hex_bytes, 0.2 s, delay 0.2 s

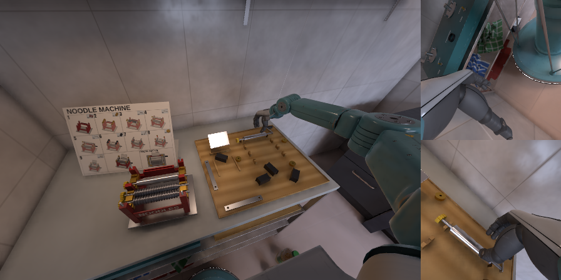R 262 472 592, 0 100 0, -29 0 96, 34, tips 15 22 124, 21 71 125, 4 71 125. L -308 749 -227, -14 89 -44, 6 -43 -90, 96, tips 15 12 123, 21 -106 124, 4 -106 125. Base. Head -17 43. Camera 1359, 0 69 73, 100 0 0

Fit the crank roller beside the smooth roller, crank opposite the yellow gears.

7FD80085B800800800A44800800800800800800800800800800800800800800800000800800800800800800800800800800800800800800
